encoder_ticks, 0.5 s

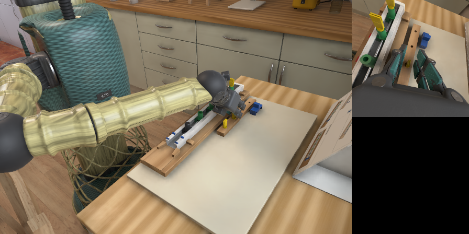R joints 100 16 84 103 117 43 -27, 600 303 69, -18 67 -72, 97 25 -1, 28. Torso joints 448. Base. Camera 1089 -270 587, -67 45 -59, 60 79 -8
3185,2225,2998,3218,3384,2542,1738,28,448,0,0,2048

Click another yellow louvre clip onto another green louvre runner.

3185,2225,2998,3218,3383,2542,1739,0,448,0,0,2048
